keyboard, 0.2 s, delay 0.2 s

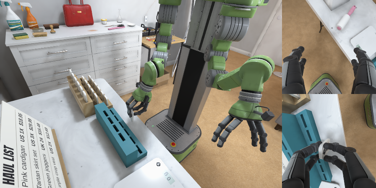R -3 542 561, -31 94 -12, 89 33 33, 3, tips 18 -25 148, 18 -6 134, -18 -7 134, -18 -27 148. L 359 424 309, -8 88 -47, -100 -8 4, 126, tips 18 74 147, 18 -74 147, -18 -74 147, -18 74 147. Base. Camera 611, 3 60 80, 100 -6 0

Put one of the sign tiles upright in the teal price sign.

R> d8 r18 s35 k1 q4 j1 x3
